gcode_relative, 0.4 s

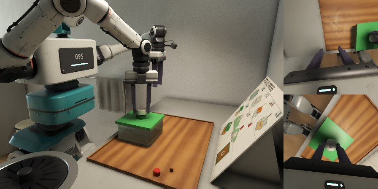R 400 57 125, 0 0 -100, 91 42 0, 47. L 399 292 194, 0 0 -100, -4 -100 0, 64. Base. Camera 672 -618 390, -36 90 -26, 93 37 0

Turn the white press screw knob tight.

T1 G91 G1 X-0.2 Y-0.2 Z-0.4 A0.0 B0.1 C-6.7 S60.6
